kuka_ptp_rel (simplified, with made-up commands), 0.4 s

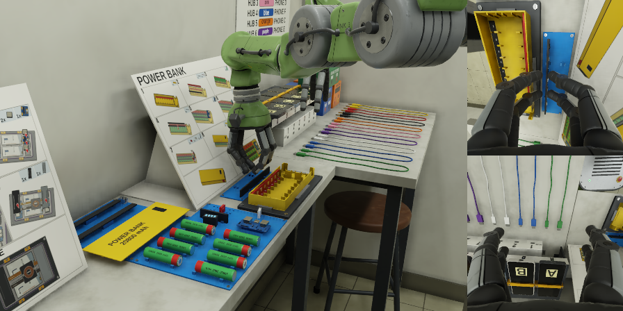R joints 52 -24 85 46 129 136 -13, 328 -515 144, 0 0 -100, 0 100 0, 126, tips 18 -74 147, 18 74 147, -18 74 147, -18 -75 146. L joints -47 19 50 16 149 111 5, 406 -186 51, -14 2 -99, 99 -10 -14, 8, tips 18 12 147, 18 -12 147, -18 -12 146, -18 12 147. Torso joints 763. Base. Camera 127 829 420, 29 -90 -31, -95 -32 3

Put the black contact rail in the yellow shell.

R: PTP_REL {A1 -0.01, A2 0.07, A3 -0.05, A4 -0.04, A5 0.00, A6 -0.01, A7 0.02}
L: PTP_REL {A1 0.13, A2 1.10, A3 -2.59, A4 0.17, A5 1.36, A6 -1.94, A7 0.18}
L: GRIP(7.6)
